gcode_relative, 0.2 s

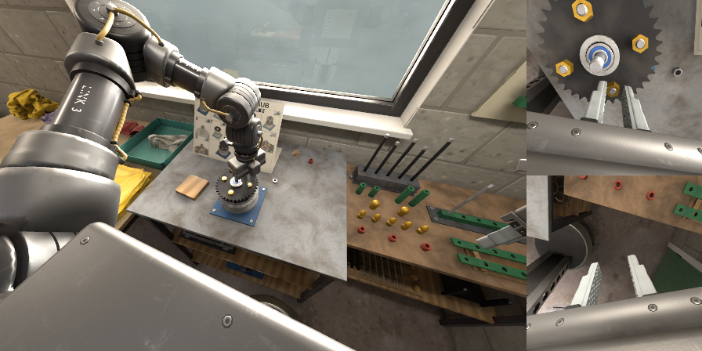R 430 -360 251, 0 0 -100, 54 -84 0, 39. L 456 219 137, 0 0 -100, 90 -44 0, 22. Base. Head 22 49. Camera 123 30 607, 61 25 -75, 38 -92 0

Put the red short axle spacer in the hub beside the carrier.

T2 G91 G1 X23.7 Y12.3 Z13.5 A0.0 B0.0 C2.7 S36.0
